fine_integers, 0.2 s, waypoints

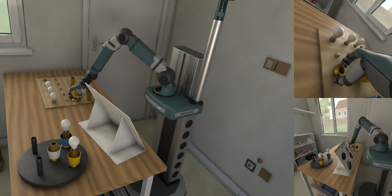R 480 -434 23, 0 0 -100, 68 -74 0, 41, tips 15 18 124, 21 75 125, 4 74 125. Base. Camera 878 967 796, -53 -73 -44, -84 52 14
48036,-43396,2347,29266,11419,8,4140,1503,1823,12425,2110,7505,12518,412,7422,12504,0,0,0

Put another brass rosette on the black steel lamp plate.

48046,-43404,2455,29277,11464,24,2572,1689,3368,12148,2096,6469,12369,392,6901,12416,2,0,4
